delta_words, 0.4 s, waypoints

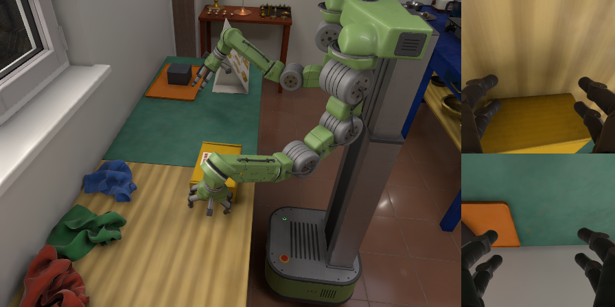R -129 715 1444, -57 82 6, -10 0 -99, 100, tips 19 -58 146, 18 58 147, -18 58 147, -18 -58 147. L -54 838 789, -13 93 36, -98 -16 8, 101, tips 18 58 146, 18 -58 146, -18 -58 146, -18 58 146. Base. Camera 877, 1 62 78, 100 -2 0

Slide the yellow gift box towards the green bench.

R up 1 close 1t500500500i500500500m500500500r500500500 L right 5 down 2 away 41 cw 2 open 1t500500500i500499500m500500500r500500500 B500500500
